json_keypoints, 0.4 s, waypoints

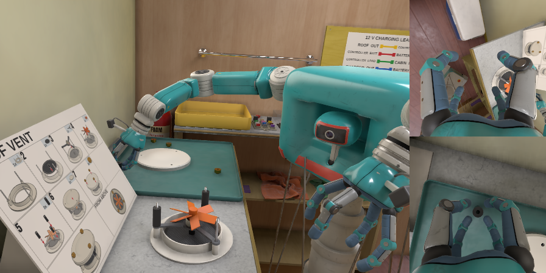R 578 -436 50, 46 -13 -88, -78 -52 -34, 36, tips 0 -25 123, 24 0 123, 0 25 124, -25 0 123. L 436 293 191, 42 -19 -89, 91 5 42, 90, tips 0 52 124, 51 0 123, 0 -51 123, -51 0 123. Base. Camera 811 549 454, -47 -84 -29, -88 47 6
{"right": {"points": [522.8, -419.9, 155.4, 600.4, -420.9, 59.6, 556.4, -450.2, 40.7], "thumb": [0.0, -24.8, 123.2], "index": [24.3, 0.0, 123.4], "middle": [0.0, 24.8, 123.6], "ring": [-25.0, 0.0, 123.0]}, "left": {"points": [385.7, 315.0, 297.3, 485.9, 295.4, 213.7, 386.4, 289.7, 167.8], "thumb": [0.0, 52.0, 123.5], "index": [51.1, 0.0, 123.2], "middle": [0.0, -51.1, 123.2], "ring": [-51.1, 0.0, 123.2]}, "base": [0.0, 0.0, 0.000]}

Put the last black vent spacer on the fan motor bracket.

{"right": {"points": [522.3, -418.9, 147.2, 599.9, -420.3, 51.4, 556.2, -449.5, 32.7], "index": [24.4, 0.0, 123.4], "middle": [0.0, 24.9, 123.6], "ring": [-24.7, 0.0, 123.8]}, "left": {"points": [385.9, 315.1, 297.2, 486.2, 295.5, 213.6, 386.4, 289.8, 167.6], "thumb": [0.0, 52.1, 123.5], "index": [51.5, 0.0, 123.2], "middle": [0.0, -51.5, 123.2], "ring": [-51.5, 0.0, 123.2]}, "base": [-0.2, 0.0, 0.000]}
